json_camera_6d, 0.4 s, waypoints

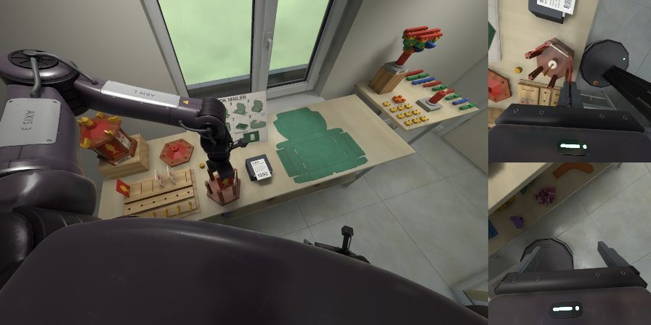R 293 316 610, 7 21 98, 97 19 -11, 110. L -76 49 622, 1 52 85, 43 77 -47, 2. Base. Camera 825, 0 -52 -85
{"right": {"position": [0.293, 0.316, 0.610], "rotation": [0.211, -0.960, 0.186, 0.975, 0.192, -0.113], "gripper": 0.110}, "left": {"position": [-0.076, 0.049, 0.622], "rotation": [0.901, -0.373, 0.222, 0.434, 0.766, -0.475], "gripper": 0.002}, "base": [0.000, 0.000, 0.000]}

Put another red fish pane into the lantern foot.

{"right": {"position": [0.293, 0.316, 0.610], "rotation": [0.210, -0.960, 0.186, 0.975, 0.192, -0.113], "gripper": 0.110}, "left": {"position": [-0.076, 0.054, 0.629], "rotation": [0.901, -0.373, 0.221, 0.433, 0.766, -0.475], "gripper": 0.000}, "base": [0.000, 0.000, 0.000]}
